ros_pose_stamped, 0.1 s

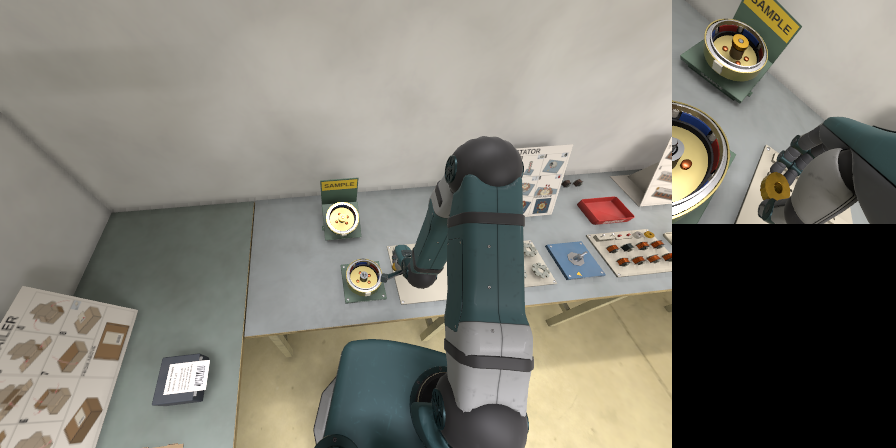R 463 87 916, 3 0 -100, 98 18 3, 25, tips 15 25 125, 24 65 125, 6 65 125. Base. Head 14 55. Camera 10 191 1758, 56 14 -82, 24 -97 0
pose: {position: {x: 0.4634, y: 0.0868, z: 0.9155}, orientation: {x: 0.640, y: 0.768, z: 0.011, w: 0.012}}
gripper: {position: 0.0248}
thumb: {thumb_x: 0.0151, thumb_y: 0.0253, thumb_z: 0.1246}
index: {index_x: 0.0236, index_y: 0.0654, index_z: 0.1251}
middle: {middle_x: 0.0061, middle_y: 0.0648, middle_z: 0.1249}
base: {forward: 0.0000, left: 0.0000, turn_left: 0.000}
head: {pan: 0.244, tilt: 0.959}

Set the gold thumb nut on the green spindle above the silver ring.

pose: {position: {x: 0.4482, y: 0.1400, z: 0.9224}, orientation: {x: 0.588, y: 0.808, z: 0.015, w: 0.008}}
gripper: {position: 0.0098}
thumb: {thumb_x: 0.0159, thumb_y: 0.0372, thumb_z: 0.1220}
index: {index_x: 0.0227, index_y: 0.0597, index_z: 0.1235}
middle: {middle_x: 0.0061, middle_y: 0.0601, middle_z: 0.1232}
